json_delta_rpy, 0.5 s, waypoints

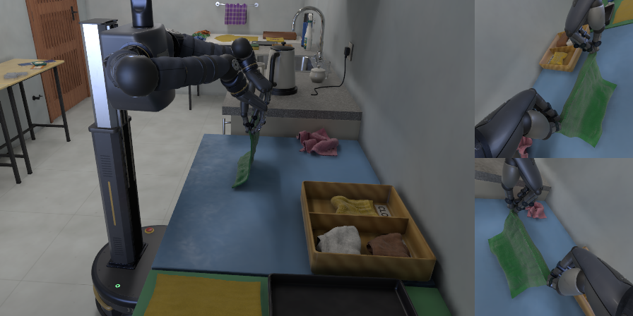R 450 -192 225, -7 -4 -100, 87 49 -8, 0, tips 15 41 125, 18 49 125, 3 51 126, -12 47 121, -28 49 109. L 452 13 226, -7 5 -100, -86 51 9, 0, tips 13 -37 125, 19 -52 126, 4 -51 126, -13 -47 122, -28 -49 109. Base. Camera 558 -1333 670, -11 89 -43, 99 14 2

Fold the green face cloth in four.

{"right": {"position": {"x": 37.9, "y": -0.8, "z": -34.9}, "rotation": {"roll": 0.8, "pitch": -1.7, "yaw": 0.1}, "thumb": {"thumb_x": 2.8, "thumb_y": 24.2, "thumb_z": -10.3}, "index": {"index_x": 2.2, "index_y": -12.7, "index_z": -5.0}, "middle": {"middle_x": 1.8, "middle_y": -8.1, "middle_z": -3.3}, "ring": {"ring_x": 0.0, "ring_y": -0.1, "ring_z": 0.0}, "little": {"little_x": 0.1, "little_y": 0.0, "little_z": 0.0}}, "left": {"position": {"x": 38.6, "y": -0.2, "z": -34.6}, "rotation": {"roll": -1.1, "pitch": -1.7, "yaw": 0.0}, "thumb": {"thumb_x": 4.0, "thumb_y": -26.2, "thumb_z": -10.6}, "index": {"index_x": 0.6, "index_y": 15.4, "index_z": -5.9}, "middle": {"middle_x": 0.8, "middle_y": 7.2, "middle_z": -3.6}, "ring": {"ring_x": 0.0, "ring_y": 0.1, "ring_z": 0.0}, "little": {"little_x": 0.1, "little_y": -0.2, "little_z": 0.0}}}
